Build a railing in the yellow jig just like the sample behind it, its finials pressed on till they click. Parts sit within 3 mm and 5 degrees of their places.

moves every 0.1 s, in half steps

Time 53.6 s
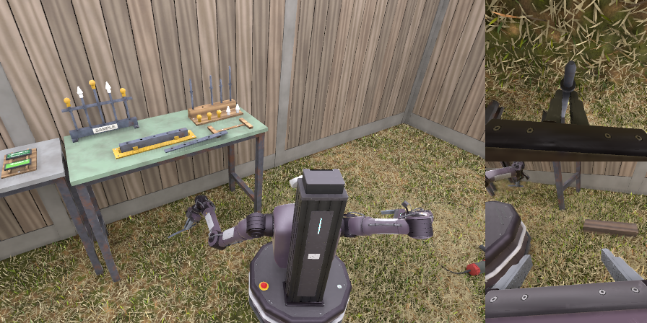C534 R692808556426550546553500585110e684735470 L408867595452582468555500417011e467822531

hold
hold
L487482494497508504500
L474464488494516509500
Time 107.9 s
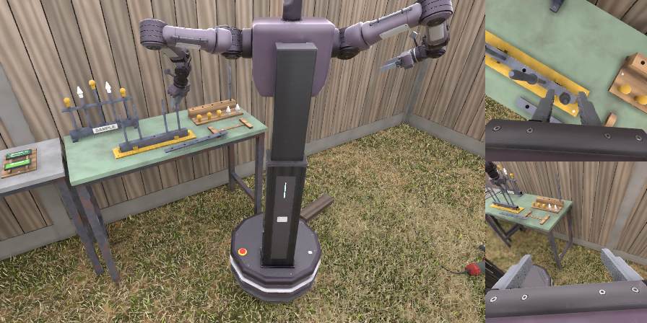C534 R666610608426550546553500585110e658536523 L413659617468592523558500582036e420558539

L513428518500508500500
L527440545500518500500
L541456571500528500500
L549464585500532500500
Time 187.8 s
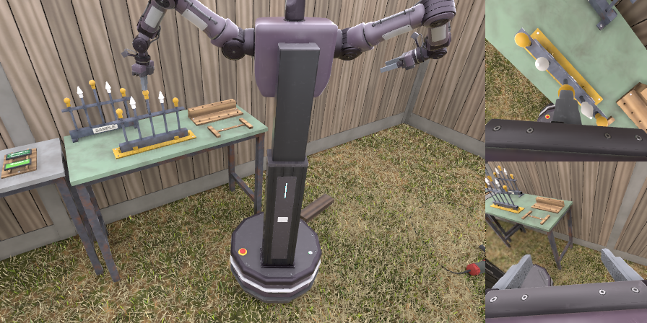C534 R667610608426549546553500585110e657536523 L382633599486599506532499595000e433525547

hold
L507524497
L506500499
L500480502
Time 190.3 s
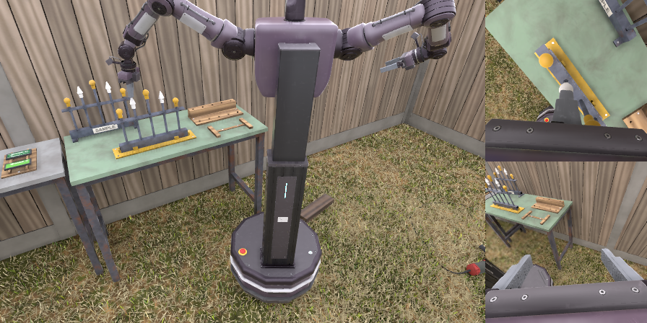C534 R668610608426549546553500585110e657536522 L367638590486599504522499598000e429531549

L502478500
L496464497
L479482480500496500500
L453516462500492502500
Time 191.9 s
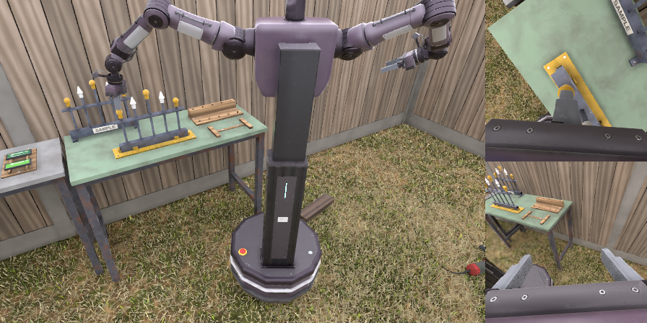C534 R668610608426549546553500585110e658536523 L352650581485599503514499599000e421543553

hold
hold
hold
hold
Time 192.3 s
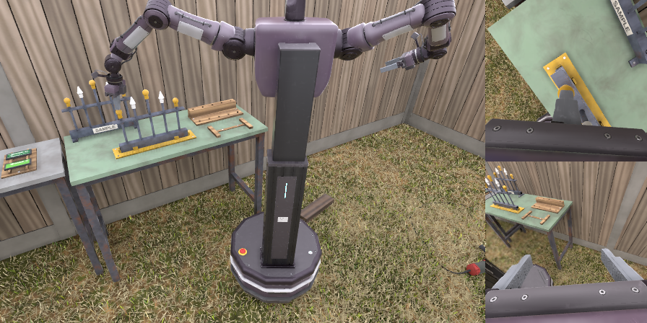C534 R668610608426549546553500585110e657536522 L352650582485599503514499599000e421544553

L508528499
L508500499
L502480500
L502458500500500500540
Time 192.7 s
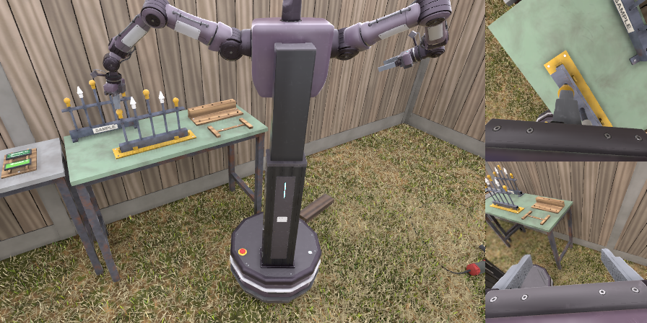C534 R665609608427550546553500585110e657536523 L352648582488599502515500599000e422541553

L500430498501500508540
L494412497501500516540
L488406496503498521540
L484406498504498523540
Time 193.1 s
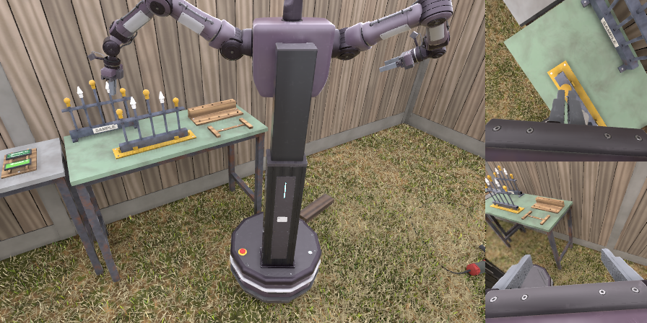C534 R667610608426549546553500585110e658536523 L350629582475597503514500599011e429531549

L484412498503500523540
L486420496503500521540
L493438495502500514537
L499458496501500508500
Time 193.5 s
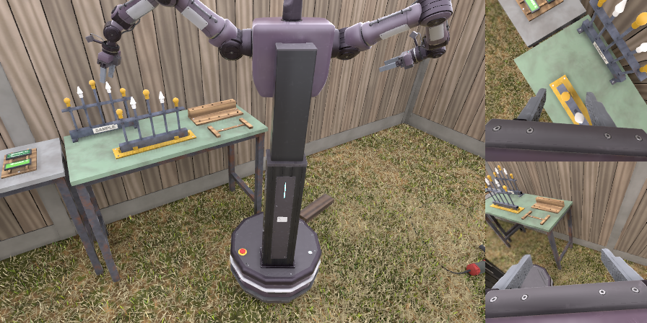C534 R666609608426550546553500585110e658536523 L348614581463593505514500599062e437522544

L501480496501500504500
hold
hold
hold
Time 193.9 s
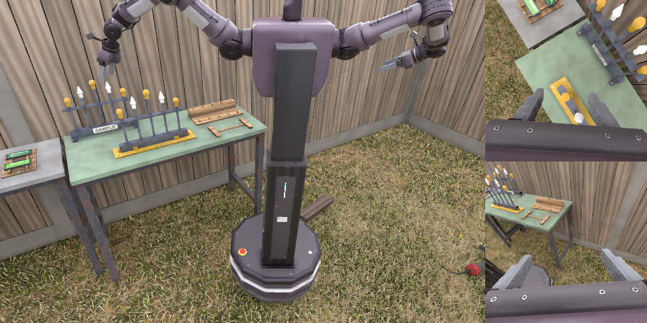C534 R666609608426550546553500585110e658536523 L348612581461592506514500599070e438521543

hold
hold
L502500498
hold
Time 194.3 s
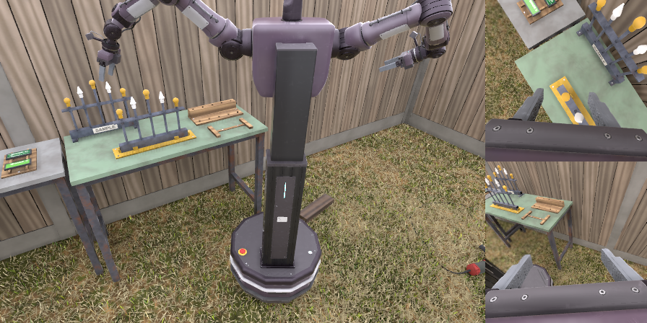C534 R666609608426550546553500585110e658536523 L348612581462592506514500599070e438521543

hold
hold
hold
hold
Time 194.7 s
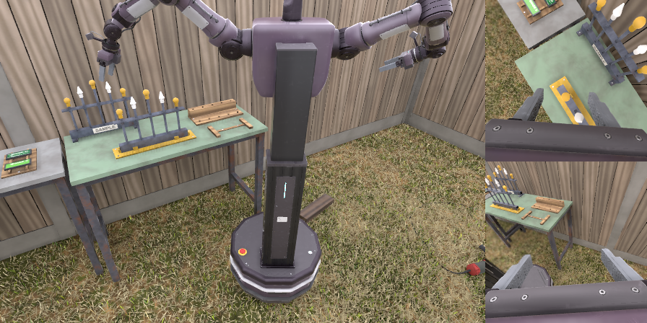C534 R666609608426550546553500585110e658536523 L348612581462592506514500599070e438521543

done
